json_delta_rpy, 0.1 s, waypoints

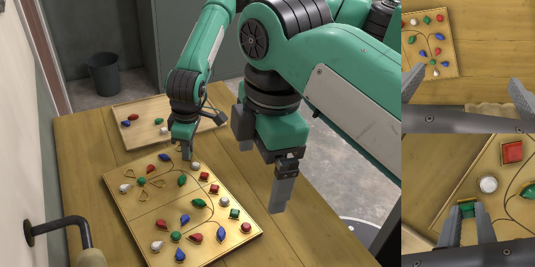R 580 -217 840, 0 0 -100, 45 89 0, 18. L 536 128 1115, 0 0 -100, 0 100 0, 110. Camera 692 427 1465, -17 -74 -65, -97 22 0

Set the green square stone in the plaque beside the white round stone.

{"right": {"position": {"x": -0.3, "y": 0.0, "z": -2.5}, "grip": 0.26}, "left": {"position": {"x": 0.2, "y": 0.1, "z": -0.1}, "rotation": {"roll": 0.0, "pitch": -0.1, "yaw": 0.0}}}
